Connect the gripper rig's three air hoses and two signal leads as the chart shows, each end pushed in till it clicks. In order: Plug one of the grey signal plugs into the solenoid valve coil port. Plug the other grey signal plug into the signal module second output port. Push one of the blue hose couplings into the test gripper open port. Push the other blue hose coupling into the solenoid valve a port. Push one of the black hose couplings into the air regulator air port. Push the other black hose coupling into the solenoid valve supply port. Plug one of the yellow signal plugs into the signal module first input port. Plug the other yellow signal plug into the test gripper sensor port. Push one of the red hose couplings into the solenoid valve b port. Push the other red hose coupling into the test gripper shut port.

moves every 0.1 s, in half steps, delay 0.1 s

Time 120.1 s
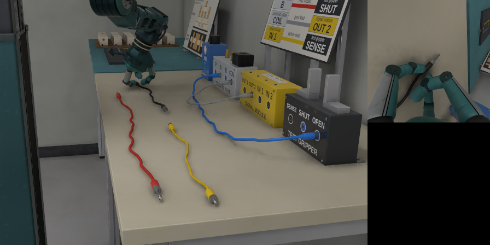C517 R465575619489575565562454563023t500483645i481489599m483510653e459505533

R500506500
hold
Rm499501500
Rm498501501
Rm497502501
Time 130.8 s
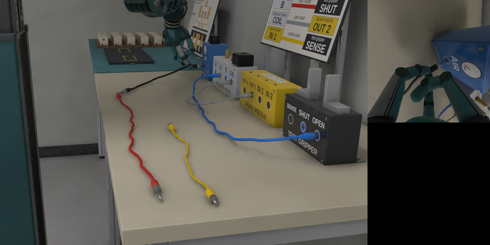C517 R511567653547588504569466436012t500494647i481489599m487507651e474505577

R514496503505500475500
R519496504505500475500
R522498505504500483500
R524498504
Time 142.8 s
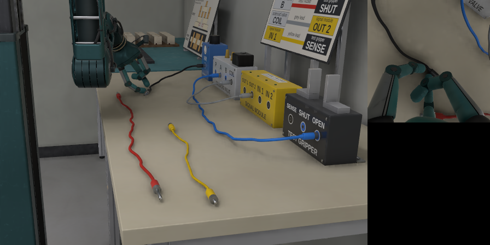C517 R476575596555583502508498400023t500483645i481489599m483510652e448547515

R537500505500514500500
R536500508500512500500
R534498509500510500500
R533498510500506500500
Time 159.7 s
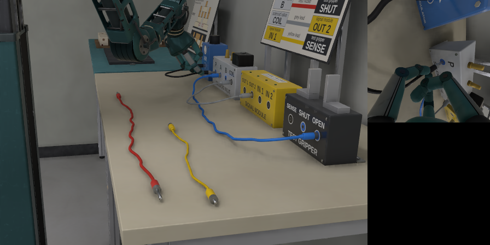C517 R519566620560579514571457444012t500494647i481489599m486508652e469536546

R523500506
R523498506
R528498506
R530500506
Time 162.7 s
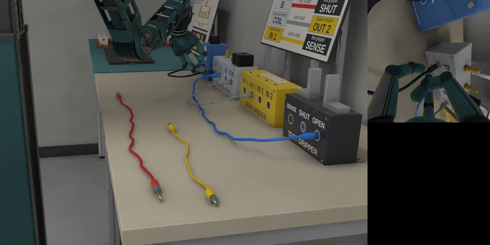C517 R522565620560578515570456443023t500483645i481489599m482510652e470535547

R494486499
hold
hold
hold
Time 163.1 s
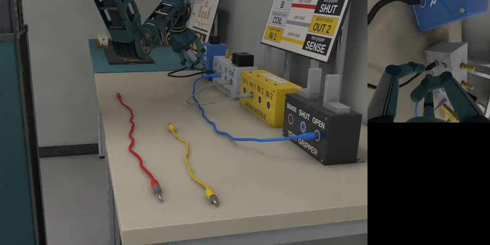C517 R521563620560578515570456444023t500483645i481489599m482510652e470535548

R502496499
R500488500e501488502
R500476500e500474500
R500464500e500462500
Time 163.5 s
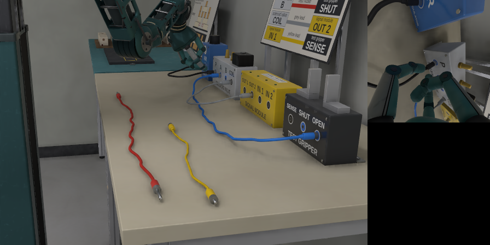C517 R521561620560578515570456444023t500483645i481489599m482510652e470534548

R500454500e501456502
R500444500e503454505
R500448500e502456503
R500458500e501458502
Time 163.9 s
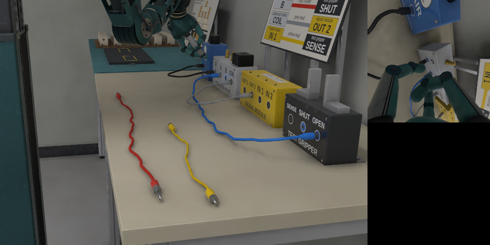C517 R521550620561578515570457443023t500483645i481489599m482510652e470525548

R500462500e500458500
R500460500e500458500
R499458498e500458500
R499458498e500458500
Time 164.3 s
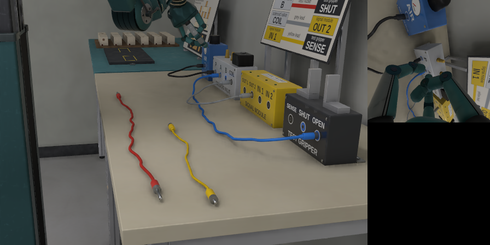C517 R521541620560578515570456443023t500483645i481489599m482510652e470516548

R500460500e500458500
R500458500e500458500
R500458500e500458500
R500458500e500458500
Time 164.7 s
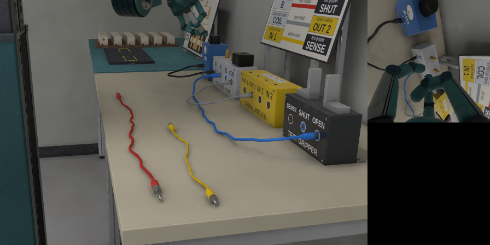C517 R521532620560578515570456443023t500483645i481489599m482510652e470507548

R500460500e500458500
R502464499e499458498
R502472499e498462497
R500484500e499476498
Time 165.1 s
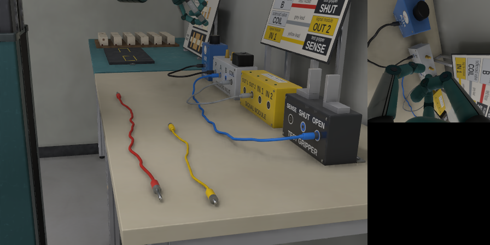C517 R521524620560578515570456444023t500483645i481489599m482510652e470497548

hold
hold
hold
hold
R500506478499494498500
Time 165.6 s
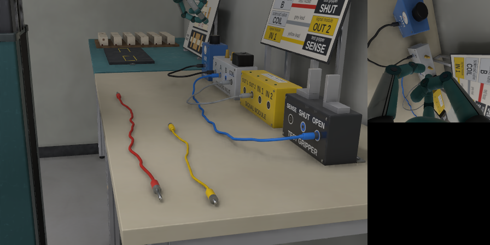C517 R521523620560578515570456444023t500483645i481489599m482510652e470495548

R498516453498488497500
R498526423495480496500
R497532404495474496500
R496536395494472494500
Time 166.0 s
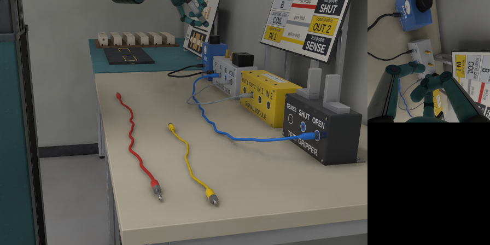C517 R521526611561577518574454451023t500483645i481489599m482510652e468499540

R494536396494474494500
R494534396494474494500
R494534399494474494500
R493534397493474493500
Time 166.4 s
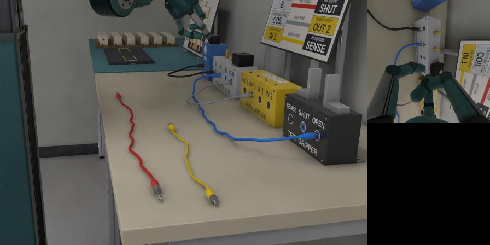C517 R520534589559576528580450468023t500483645i481489599m482510652e460506521

R493534397493474493500
R492532400493476493500
R493530405493478493500
R492528410491478494500
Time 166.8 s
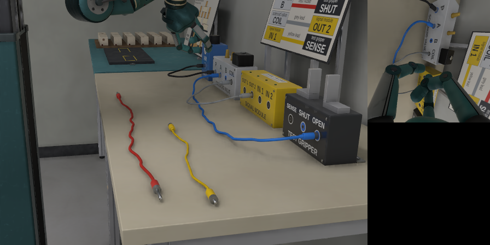C517 R518541567556574537582445487023t500483645i481489599m482510652e448507508

R490526416491480494500
R493526419493482493500
R493524419493482493500
R489522421491482494500
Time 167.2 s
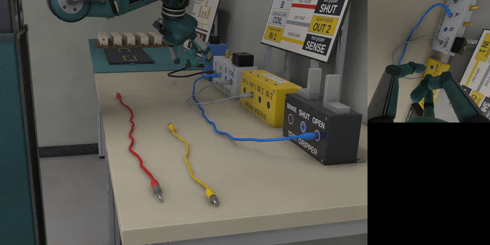C517 R516547548553574542580440502023t500483645i481489599m482510652e438507505

R489522424491484494500
R488520427491484494500
R488520427492484495500
R485518426492484495500
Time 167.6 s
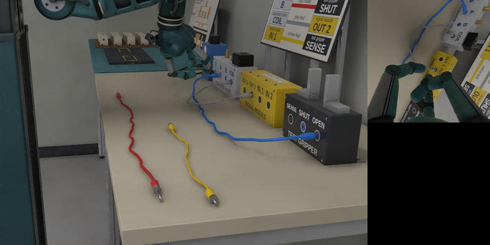C517 R513551531551573545576437516023t500483645i481489599m482510652e432506508

R485516426491484494500
R483516425491484497500
R480514425491484497500
R479512423492484498500
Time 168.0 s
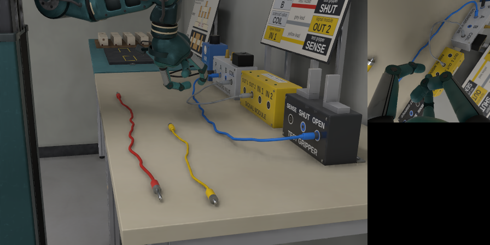C517 R509555516547574548571436528023t500483645i481489599m482510652e432506513

R478514422491482501500
R475516418492480503500
R474516417495478503500
R476520415498474508500
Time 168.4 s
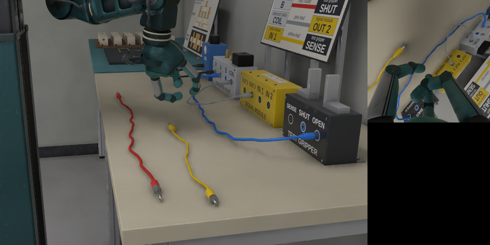C517 R504558499541576551566437541023t500483645i481489599m482510652e438506515

R478524422500472514500
R487528447508472523500
R497532473514476529500
R503532493511484524500
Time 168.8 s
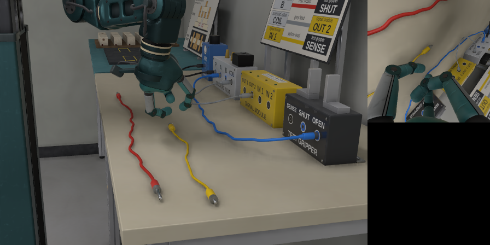C517 R498563485522577560563442551023t500483645i481489599m482510652e450507506

R503530505504492517500
R500520507501496509500
R501510504501500504500
R500504500
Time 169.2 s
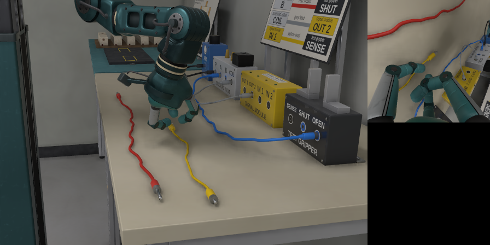C517 R498569485507575566566447553023t500483645i481489599m482510652e457506500

hold
hold
hold
hold
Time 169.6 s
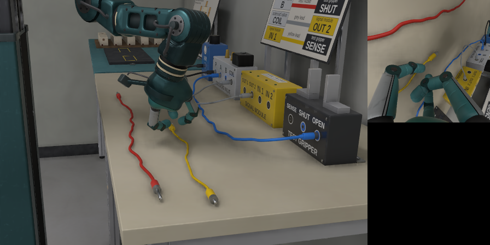C517 R498569484507575566567448553023t500483645i481489599m482510652e458506500

R500504514501496504500
R500508526499492510500
R500512533499490513500
R501514535500490512500
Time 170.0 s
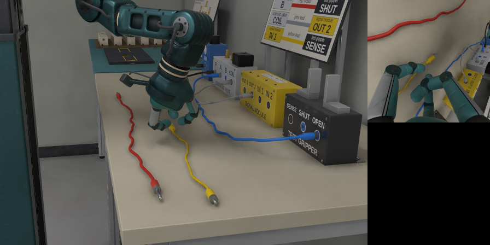C517 R498570487502575566567450555023t500483645i481489599m482510652e458506500

R500518529501494509500
R498522518
R498520511
R499514506
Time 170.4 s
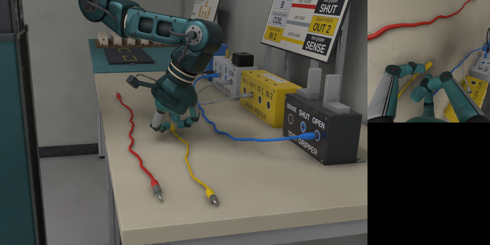C517 R497574493494575566567454558023t500483645i481489599m482510652e459506501

R500510500
R502506499
R500504500m500500501
Rm499501502
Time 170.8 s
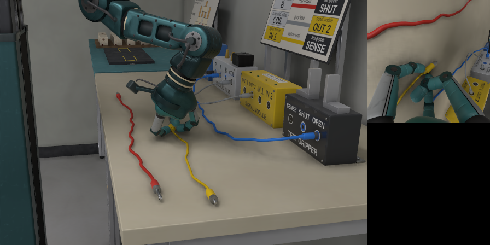C517 R497576494494575566567454558022t500483645i481489599m484509651e460506501

hold
Rm497502503
Rt500502500m498501502
Rt500508501m501500501
Rm510494495
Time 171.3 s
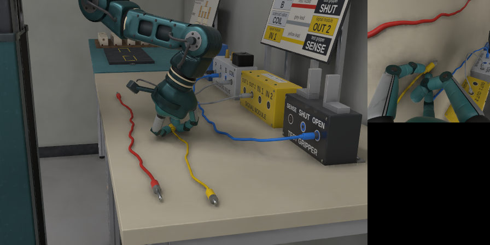C517 R498576494495575566567454558020t500484645i481489599m485509652e460506501

Rt500509500
Rt500510498m509495495
Rt500513495m507496496
Rt500511495m508495495
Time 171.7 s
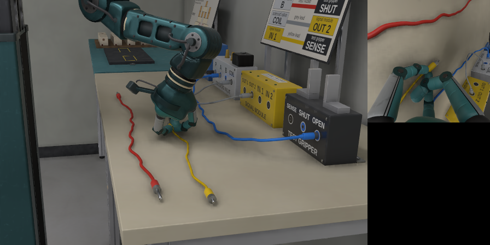C517 R497577494494575566567454558012t500492647i481489599m489506650e460506501

Rm510494494
hold
hold
hold
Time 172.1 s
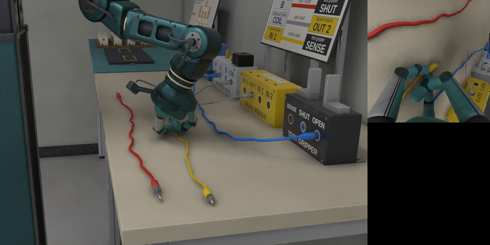C517 R497577494494575566567454558011t500493648i481489599m489506651e460506501

hold
hold
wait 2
R498494501
R499486503
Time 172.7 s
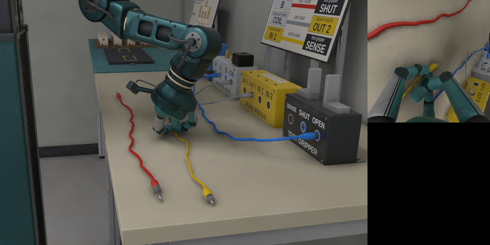C517 R497577494494575566567454558011t500493648i481489599m489506651e460506501

R499476503
R501472502501502497500
R502478503497510485500
R504482509493520474500
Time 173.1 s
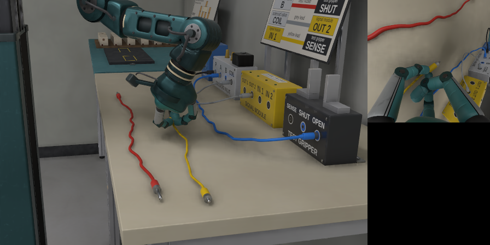C517 R497572494495575566567454558011t500493648i481489599m489506651e458507502

R511476517493530471500
R520470527495538474500
R529468534500544481500
R535468539506546487500
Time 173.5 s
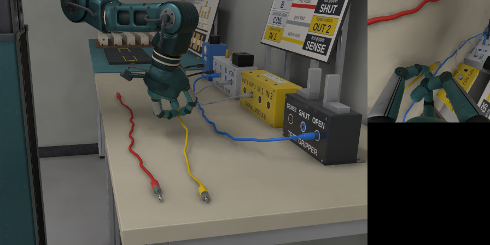C517 R501567498523577560568443546011t500493648i481489599m489506651e446507510

R538478540508544495500
R537488538512542500500
R537494535513542506500
R535498532515540509500
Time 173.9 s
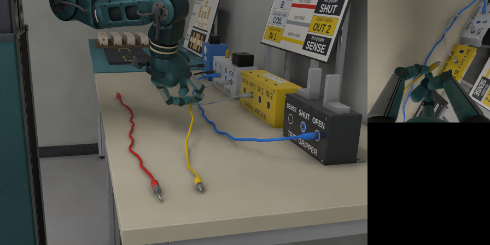C517 R509562506546572551576438519011t500493648i481489599m489506650e440507513

R536500529515540512500
R536498526514540515500
R535496525511540514500
R531496523510538512500
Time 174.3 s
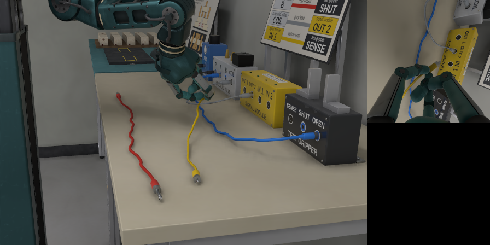C517 R517562512554572543583445489011t500493648i481489599m489506650e440507512

R528496520508540512500
R525498520505542511500
R520500520503542508500
R515500519501542504500
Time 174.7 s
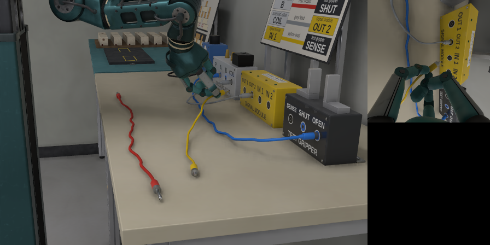C517 R524561517558575530580454461011t500493648i481489599m489506650e441507510

R511500514497540507500
R509502511498536508500
R510516508499524506500
R509526503
